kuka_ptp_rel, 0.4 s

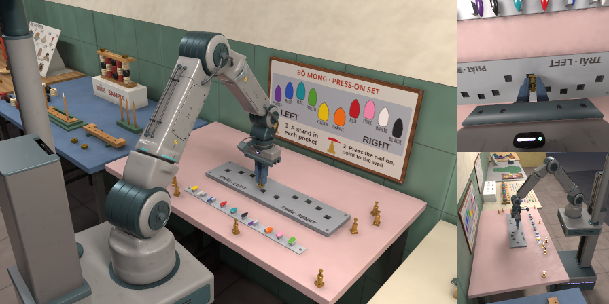R joints -19 36 -5 102 4 42 4, 557 137 877, 0 0 -100, -14 99 0, 12. Torso joints 500. Base. Camera -279 -731 1581, 56 69 -45, 78 -63 1

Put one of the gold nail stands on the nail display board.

PTP_REL {A1 0.93, A2 1.46, A3 0.27, A4 -0.17, A5 -0.03, A6 -1.27, A7 -1.15}
GRIP(0.0)
